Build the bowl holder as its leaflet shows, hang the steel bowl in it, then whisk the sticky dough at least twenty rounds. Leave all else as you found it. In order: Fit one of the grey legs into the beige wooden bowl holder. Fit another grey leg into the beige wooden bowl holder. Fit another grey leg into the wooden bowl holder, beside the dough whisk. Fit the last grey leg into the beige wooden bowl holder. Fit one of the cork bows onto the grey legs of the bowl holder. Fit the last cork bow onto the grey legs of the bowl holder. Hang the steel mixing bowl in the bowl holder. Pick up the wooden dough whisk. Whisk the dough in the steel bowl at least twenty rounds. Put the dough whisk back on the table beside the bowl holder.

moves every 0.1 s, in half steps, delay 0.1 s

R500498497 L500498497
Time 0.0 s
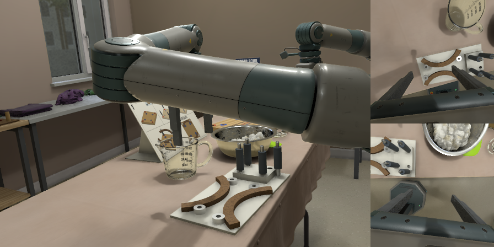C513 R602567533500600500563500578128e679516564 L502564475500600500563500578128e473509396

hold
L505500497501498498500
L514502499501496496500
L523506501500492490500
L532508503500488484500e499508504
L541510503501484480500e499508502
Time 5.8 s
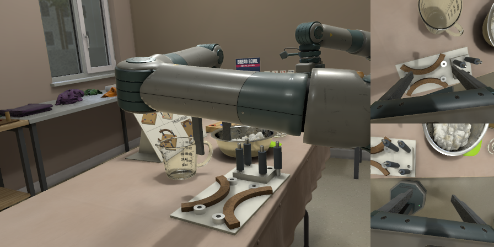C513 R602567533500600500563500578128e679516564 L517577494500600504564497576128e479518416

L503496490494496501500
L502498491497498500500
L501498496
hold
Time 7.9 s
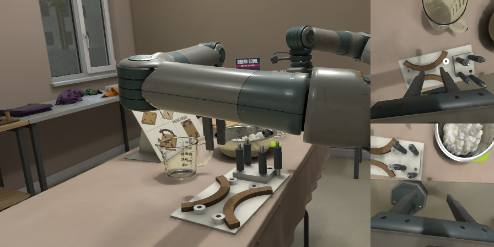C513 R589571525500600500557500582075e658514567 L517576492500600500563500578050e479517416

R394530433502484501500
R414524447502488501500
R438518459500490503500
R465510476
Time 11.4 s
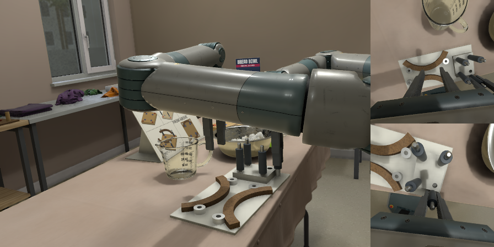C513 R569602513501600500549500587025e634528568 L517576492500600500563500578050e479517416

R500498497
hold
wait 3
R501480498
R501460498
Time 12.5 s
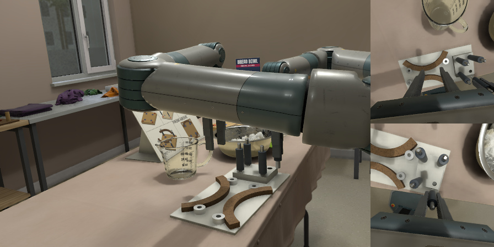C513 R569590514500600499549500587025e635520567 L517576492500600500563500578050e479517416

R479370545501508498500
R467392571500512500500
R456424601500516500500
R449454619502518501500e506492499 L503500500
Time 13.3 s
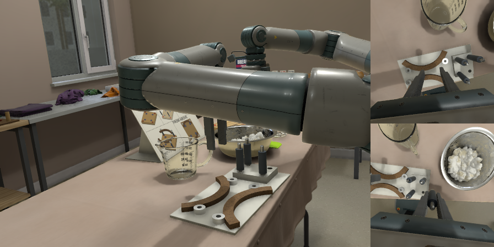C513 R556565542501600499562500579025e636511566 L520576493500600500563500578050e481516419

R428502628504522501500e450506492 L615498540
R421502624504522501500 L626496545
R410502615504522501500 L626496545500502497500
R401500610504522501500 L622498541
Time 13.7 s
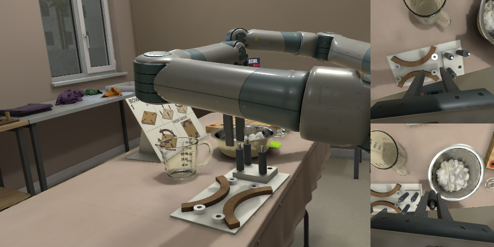C513 R545566563501600498571500570025e626512564 L538576500500600500563501578050e490515433

R398500602504522501500 L598498532
R398500595504520501500 L572498523
R415500575504516501500 L542498512
R437500554504512501500 L520498504
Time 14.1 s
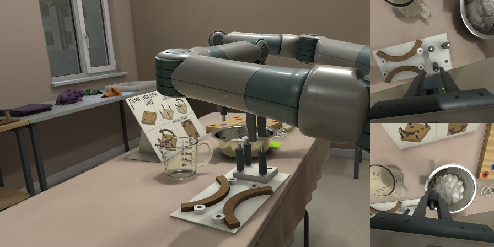C513 R529566580501600498579500562025e607512558 L553576505501600499564500577050e498515442

R465500530
hold
hold
hold
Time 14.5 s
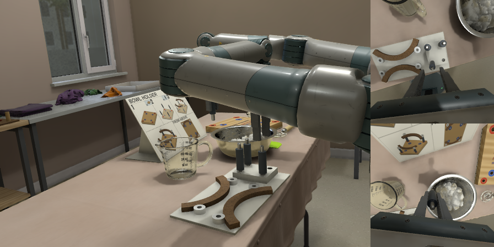C513 R523566585501600499581500558025e601512555 L555576506501600499564500577050e499515443

hold
hold
hold
L500512497502500501500
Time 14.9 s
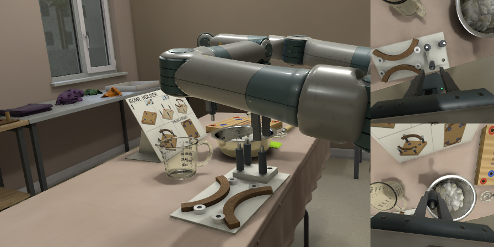C513 R522566586501600500581499558025e601512555 L555576506501600499564500577050e498515443

L500532497
L500562497502498501500
L498586499
L498600499
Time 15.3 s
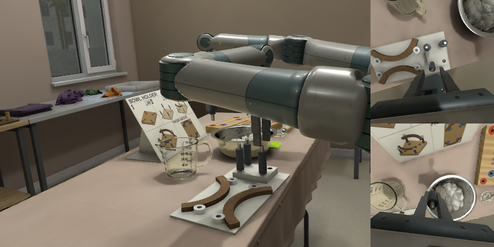C513 R522566586501600500581499558025e601512555 L555584506500600500563500577050e498520443

L500600497
L500584497
R501496496 L501564496
L500538497
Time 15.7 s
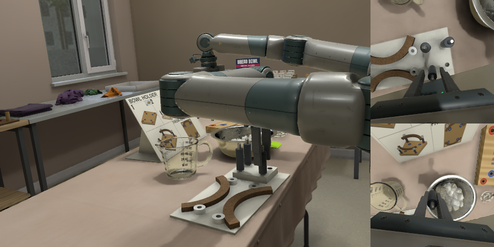C513 R522566586501600500581499558025e601512555 L555599506500600500563500578050e497529443

hold
hold
L503500497500500500460
L501498496500500500460
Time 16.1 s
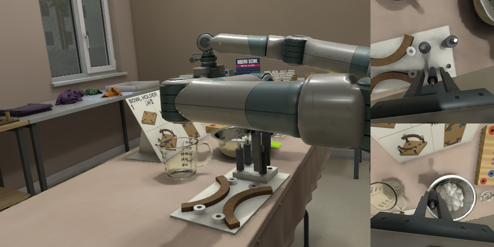C513 R522566585501600500581499558025e601512555 L555602506500600500563500578044e497531443

L501498496500500500460
L500498497500500500490
L500498497500500500490
L501498498500500500490
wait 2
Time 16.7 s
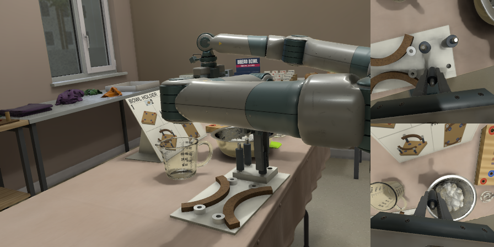C513 R522566585501600500581499558025e601512555 L555602506500600500563500578025e497531443

hold
L500498497
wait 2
L500484497
L500466497
L500434497e501454498
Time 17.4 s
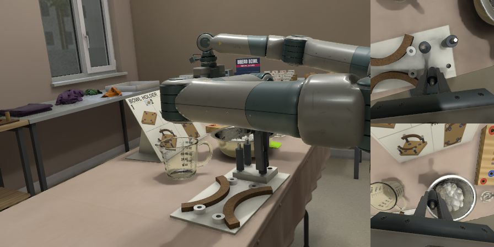C513 R522566586501600500581499558025e601512555 L555600506500600500563500578025e497530443

L500406497e504440501
L497382497e504424495
L493372496e502426491
L474374497
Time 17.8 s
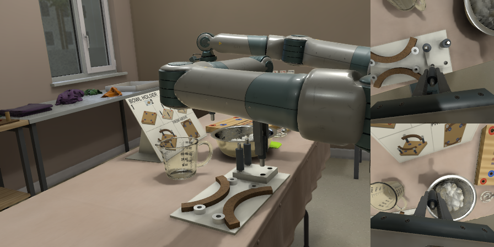C513 R522566585501600500581499558025e601512555 L554584506500600500563500578025e498519442

L451382496
L424406494
L408434492
L415462492
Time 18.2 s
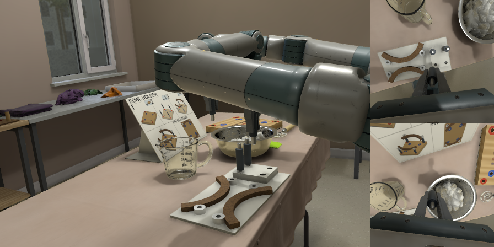C513 R522566585501600500581499558025e601512555 L544567505501600500563500578025e495510437

L434482492
L463494495
L483496496500500503500
hold
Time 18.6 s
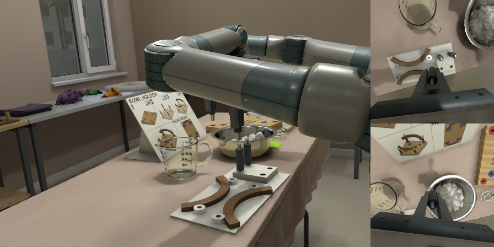C513 R522566586501600500581499558025e601512555 L536565505500600500563500578025e492510433

L500498497
hold
hold
hold
hold
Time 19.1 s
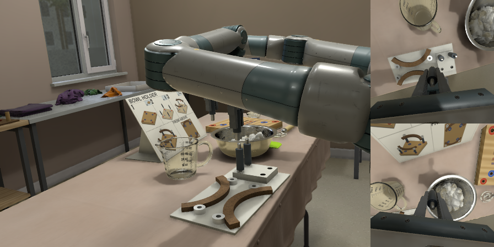C513 R522566585501600500581499558025e601512555 L535566505500600500563500578025e492510433

B502496500
B506490499
B510482498
B514475497
B518467496
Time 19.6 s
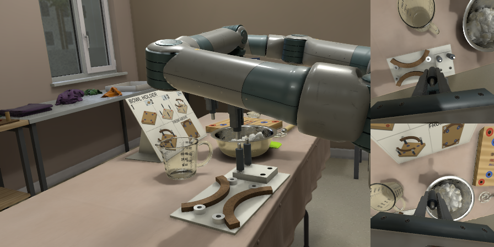C513 R524566591501600500581499558025e602512562 L537565510500600500563500577025e493510441

B521461496
B524455495
B527450495
B530445494
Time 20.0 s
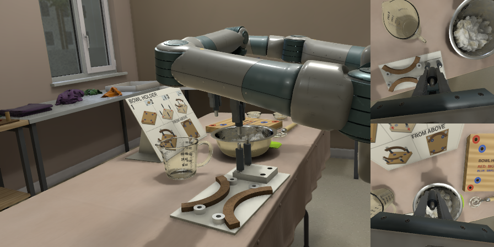C513 R530566611501600500582499557025e609512583 L542566530500600500564500576025e497510463

B532442494
B534439493
B535436493
B536434493
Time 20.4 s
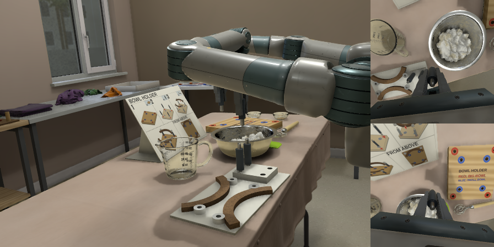C513 R539566640501600500583499555025e617512611 L549566559500600500566500575025e504510494

B536434493
B536435493
B535437493
B533439493
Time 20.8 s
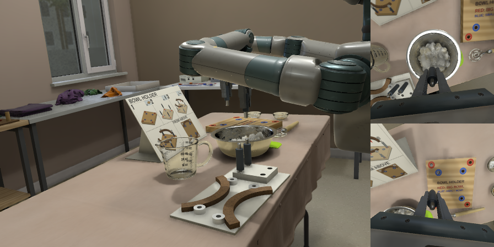C513 R549566673501600500584500554025e627512642 L558566592500600500567501574025e511510526

B531442494
B530446494
B528450495
B524456495
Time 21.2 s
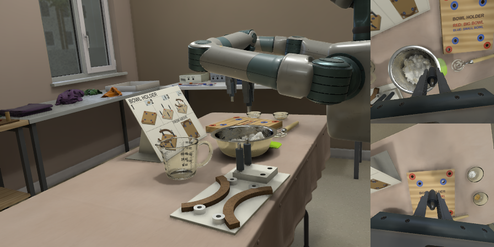C513 R559566701501600500585500552025e636512667 L567565619499600500569501573025e518510554

B521462496
B517469496
B514475497
B509483498
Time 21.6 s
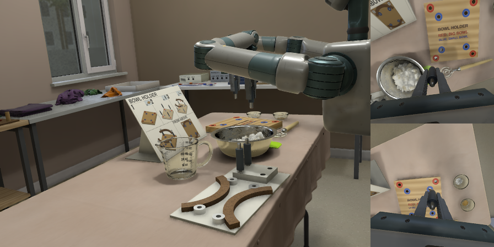C513 R566566718501600500586500551025e642512682 L572566637500600500569501572025e522510570

B505490499
hold
L499496494
hold
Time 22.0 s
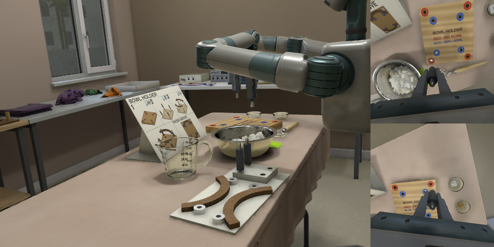C513 R567566722501600500586500551025e643512685 L574566641500600500570501572025e523510573

hold
hold
hold
hold
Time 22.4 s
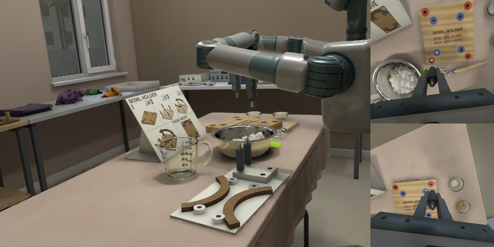C513 R567566722501600500586499551025e643512685 L573566641500600500570500572025e524510573

hold
R499508494 L498510496
R498526496 L498526496
R495556496 L495558496
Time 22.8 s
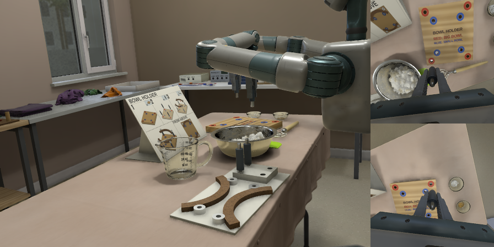C513 R567567722501600500586499551025e643513685 L573566641500600500570500572025e523511573

R493582496 L494582498
R491604495499500502500 L491604498
R490610497 L493612496501500498500
R494600495 L495602496
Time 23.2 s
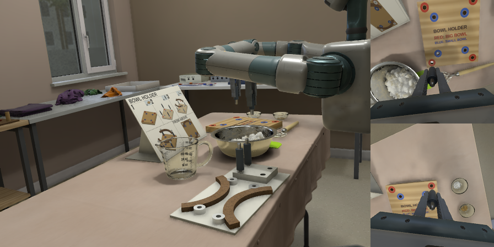C513 R566580722501600499586500551025e643521686 L572580641500600500570501572025e521521573

R498580496 L498582496
R501560496 L500560497
R501544496 L501546496
R501536496 L501536496e500522503
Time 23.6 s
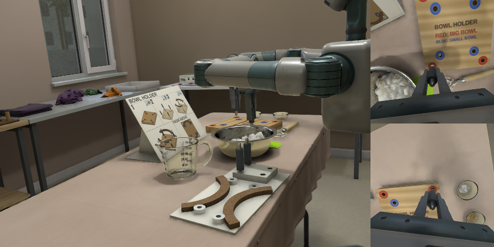C513 R565594722500600499586500551025e643527687 L572593641500600500570500572025e520529573

R500528497 L500530497e502514501
R501524496 L500522497
hold
hold
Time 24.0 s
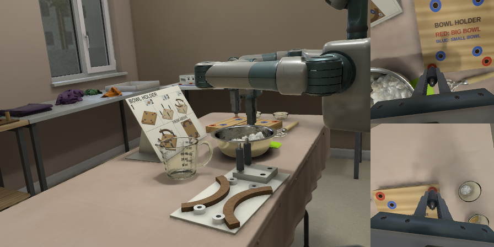C513 R565597722499600500586500551025e643528687 L572597641500600501570499572025e520529573

hold
hold
hold
R500530497 L500524497
R500548497 L500540497
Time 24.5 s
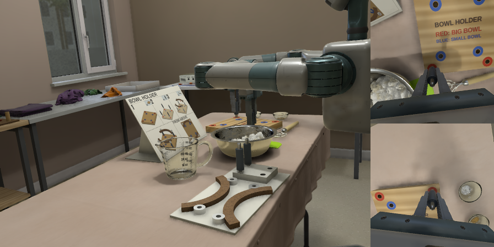C513 R565597722500600500586500551025e643529687 L572597641500600501570499572025e520530573

R500562497 L500556497
R500566497 L500560497
R501552496 L500548497
hold
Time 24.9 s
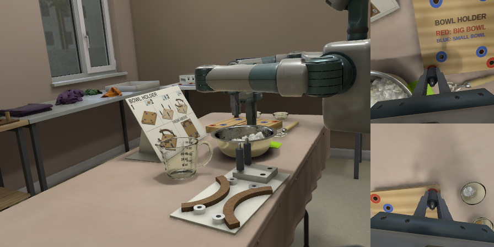C513 R565602722500600500586500551025e642531687 L572602641500600501570499572025e520533573

hold
hold
R500530497 L500530497
R500518497 L500518497
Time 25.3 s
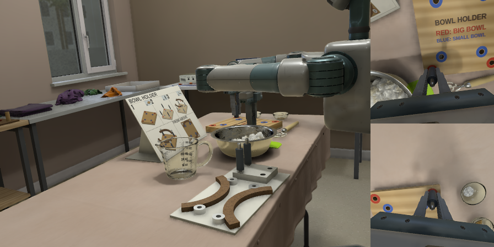C513 R565602722500600500586500551025e641532686 L572602641500600501570500572025e521533573

R501506496 L500506497
R501496496 L501496496
R501492496 L501494496
hold
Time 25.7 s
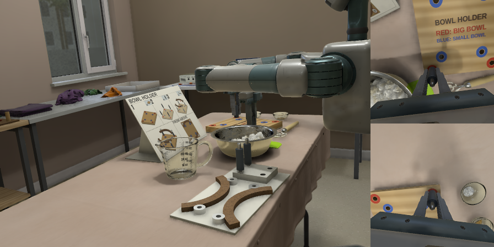C513 R565602722500600499586500551025e643531687 L572602641500600500570500572025e520533573

hold
hold
R501492496500500500525 L501494496500500500525
hold
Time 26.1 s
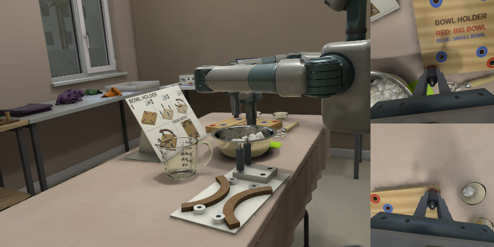C513 R565602722500600499586500551040e643531687 L572601641500600500570500572046e520532573

hold
hold
R501492498 L500492500
R501476498 L500474497
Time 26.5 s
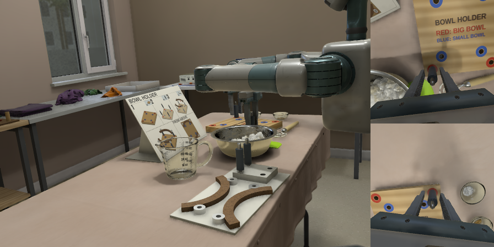C513 R565601722500600499586500551050e643530687 L572601641500600500570500572050e520532573

R500444497 L500442497
R501410496 L500408497
R499382489 L495382491e501432496
R496370476500498500500 L487370479e492420481
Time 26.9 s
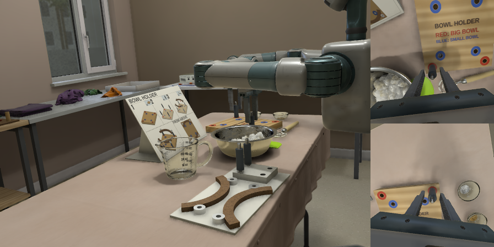C513 R565589722500600499586500551050e643524687 L572589641500600500570500572050e520525573

R486388447500494500500 L468390450
R475426412500488500500 L447430420
R466464381501484498500 L426468395
R460488366501482498500 L416494382
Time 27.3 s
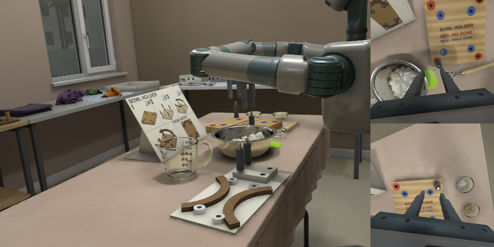C513 R562575711500600500583500555050e643517686 L565575631500600501570500572050e514516563

R458498359500482500500e479496491 L414504377498498499500
R459502358500482500500e472498487 L418508380
R461504356497482500500e460496483 L427506393
R462506357498482499500 L444506414
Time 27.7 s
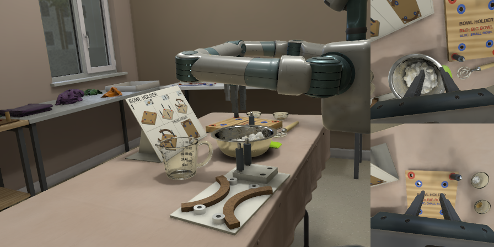C513 R555575688500600501577500563050e640516684 L551576612501600501569499572050e502518542

R461506362498484499500 L463502444
R461506364500484500500 L483502470499500502500
R467504380499486502500
R475502404499488502500
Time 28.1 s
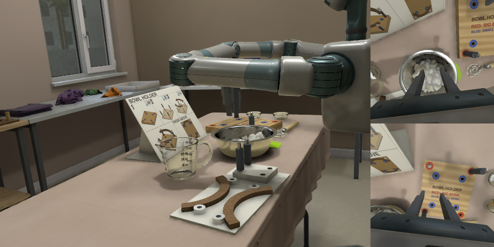C513 R549576667500600501571499570050e632515680 L546576605501600500569499572050e499519535

R484500438497492500500 L501498498
R491500467
hold
hold
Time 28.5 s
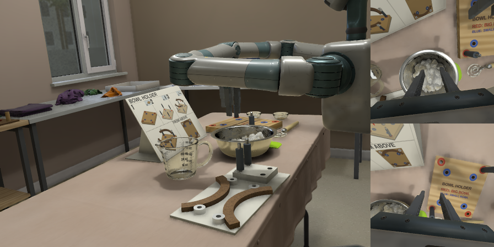C513 R546577659501600500569500573050e629516678 L546576604500600500569500572050e499519535

R503498500
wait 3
R503498500
R504498501 L503498500
hold
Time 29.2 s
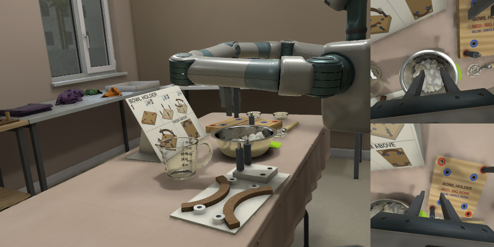C513 R546577659500600500569500573050e629516679 L546576605500600500569500572050e499519535

hold
hold
hold
L503500500 B499500502
B495499510
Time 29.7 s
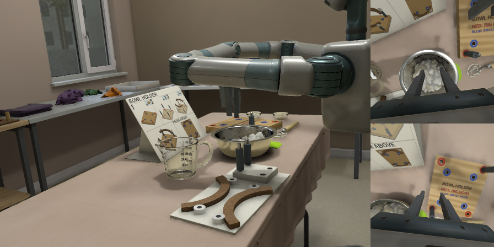C513 R546577659500600500569500573050e629516679 L546576605500600500569500573050e499519535

B490497521
B484495532
B479493542
B475491552
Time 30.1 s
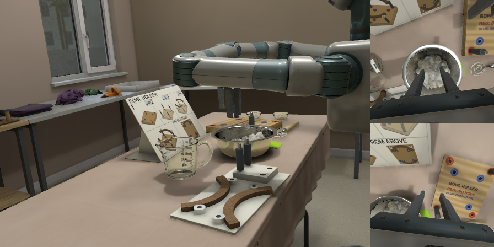C513 R542577647500600499562500578050e622516673 L546577593500600500563500578050e505519519

B471490562
L500498500 B468489569
B465487575
B463486579
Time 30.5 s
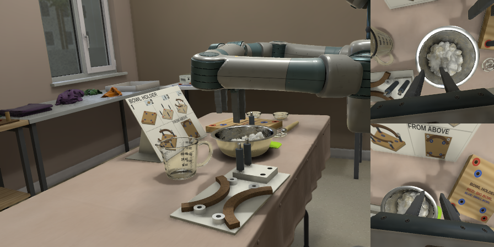C513 R535577617501600500546500589050e609516659 L549577565500600500546500589050e523519485

B461486582
B460486583
B461485583
B462486581
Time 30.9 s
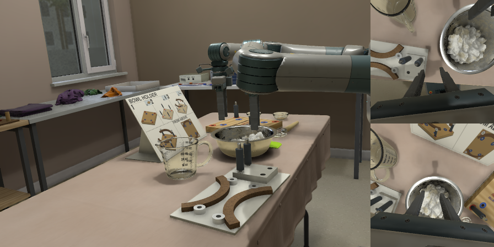C513 R534576580501600500524500597050e596516638 L561576533500600500524500597050e554519449

B464487578
B466488573
B469488566
B472490558
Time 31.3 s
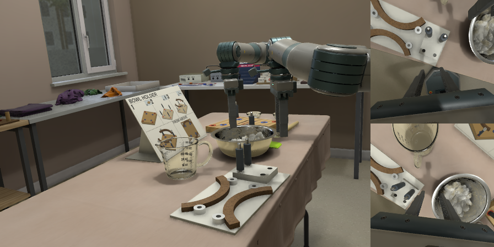C513 R541576548501600500503500600050e589516618 L577576507500600501503499600050e588519424

B477492549
B482494540
B487496529
B492498517
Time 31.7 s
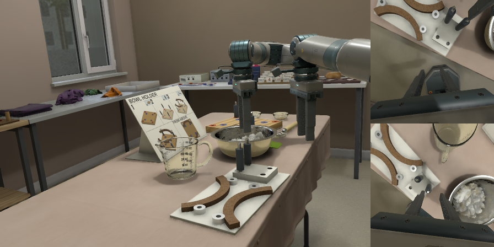C513 R548577531501600500491500600050e587516605 L588576495500600500491500600050e609519413

hold
hold
hold
hold
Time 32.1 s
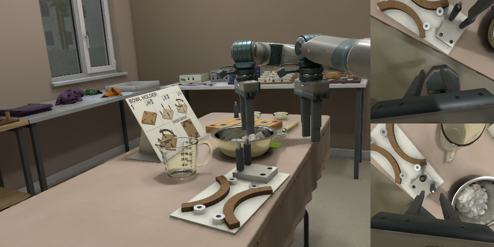C513 R548577529501600500490500599050e587516604 L589577494500600500490500600050e611519413

hold
R502512501
R499532502
R496564502
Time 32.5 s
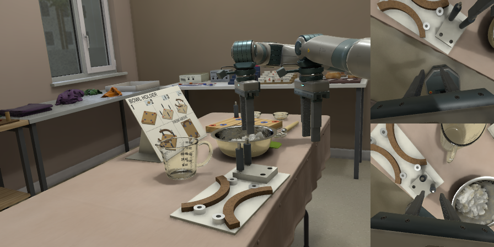C513 R548578529501600500490500599050e587517605 L589576494500600500490500600050e611519413

R496586502
R497600503
R500600503
R502584501
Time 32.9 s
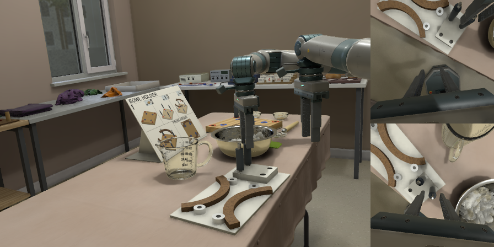C513 R547593530501600500490500599050e586525605 L589576494500600500490500600050e611519413

R503564500
R502538501
hold
hold
